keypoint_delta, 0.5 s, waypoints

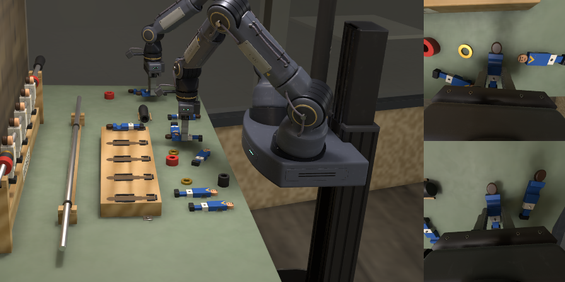R -186 739 2280, 0 100 0, -28 0 96, 29. L -43 743 1854, 0 100 0, -4 0 100, 29. Base. Camera 779, 2 38 93, 100 -6 0

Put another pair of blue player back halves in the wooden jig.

R491432327490499520508500465 L460447400501501465500500523 B500500500
